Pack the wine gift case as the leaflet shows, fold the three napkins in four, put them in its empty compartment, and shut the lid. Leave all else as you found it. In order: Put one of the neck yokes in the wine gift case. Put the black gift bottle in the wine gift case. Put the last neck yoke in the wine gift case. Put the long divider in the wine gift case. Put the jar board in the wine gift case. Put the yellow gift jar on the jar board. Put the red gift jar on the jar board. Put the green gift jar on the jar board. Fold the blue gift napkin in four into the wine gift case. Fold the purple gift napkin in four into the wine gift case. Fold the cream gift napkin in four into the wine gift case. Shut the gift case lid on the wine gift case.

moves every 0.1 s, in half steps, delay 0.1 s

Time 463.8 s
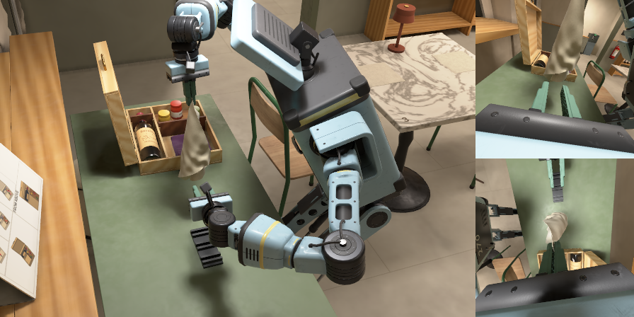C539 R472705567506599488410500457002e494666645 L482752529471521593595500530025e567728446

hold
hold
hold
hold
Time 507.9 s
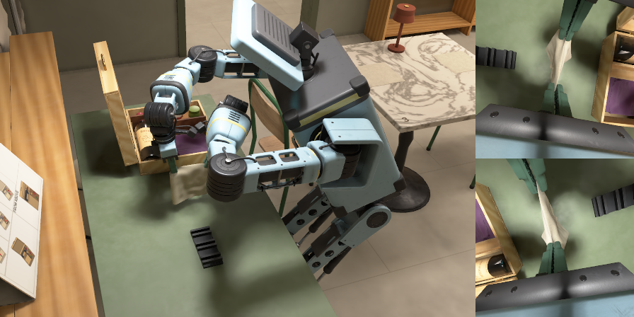C539 R458765563513599503523500403002e477709634 L484765570464593491477500597004e499714497

R500482522500516500500 L504482506500516500500
R503472538500524500500 L506472514500524500500
R505466548500530500500 L508468520500530500500
R507468554500532500500 L510470522500534500500
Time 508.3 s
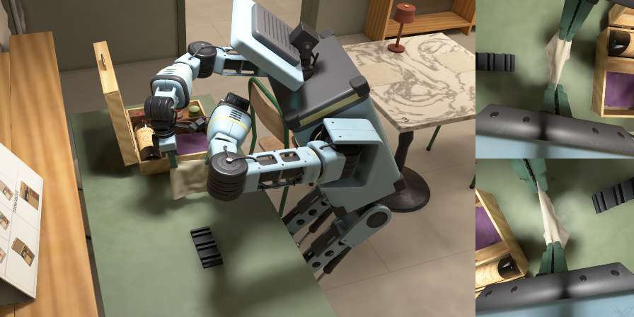C539 R458761569513599501509500400002e476705643 L485761572463593497491500600004e500711497

R509474556502532498500 L510474524500534500500
R513480558502534498500 L510480528500532500500
R515484562502534500500 L510484532500534500500
R517484568500534500500 L511486536500534500500e496492510
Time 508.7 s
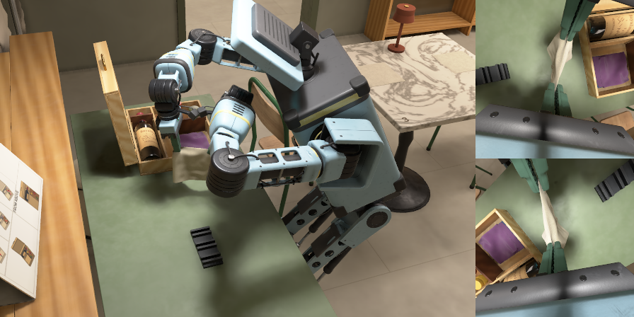C539 R461756582514599498483500401002e476702659 L488756577463593506516500599004e500710498

R519486570500534500500 L513486538500534500500e496488514
R523488574502534500500 L513488542500534500500
R525490574502532500500 L511490544500532500500
R527492576500532498500 L513492548500532500500
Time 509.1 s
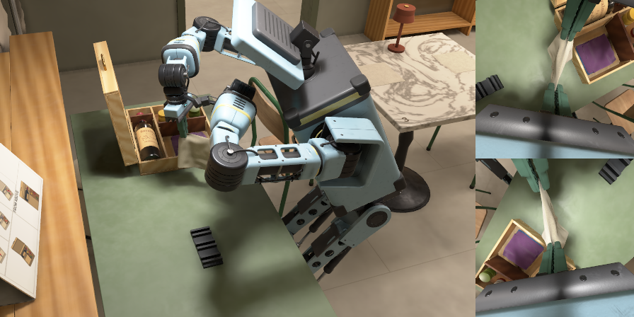C539 R466753597512599494459500409002e480699677 L490753586466593515541500591004e498708502

R527492576500534498500 L515492548500534500500
R529496576502534500500 L515496550502534500500
R531498576502532500500 L515498550502532500500
R535498578502530500500 L519498554500530500500
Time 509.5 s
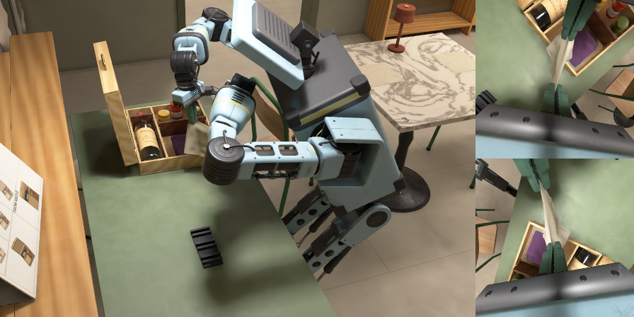C539 R472751614510599491437500422002e488699695 L493751597471593524563500578004e496709509

R541498583502528500500e557504581 L523500560500530500500
R545500587502528500500e567508583 L527500566500528500500e491500552
R547500587502528500500e573516583 L529500568500528500500e493494560
R547500585502528500500e577522577 L527500568500528500500
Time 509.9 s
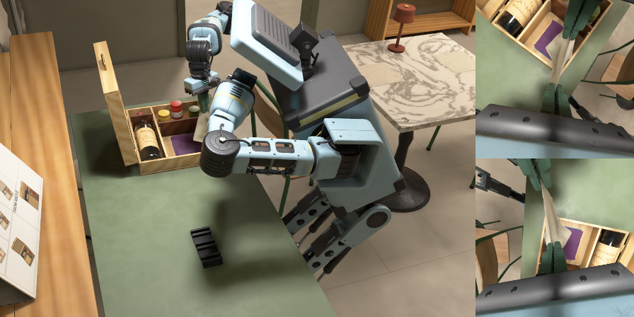C539 R482751632508599489421499438002e502702714 L498751610477593530579500562004e494709521

R545502581502528498500e581526571 L525502566500528498500
R541502577502528498500 L519502562500528500500
R533504570502526500500 L513504556500526500500
R523520562502524500500 L505520548500524500500
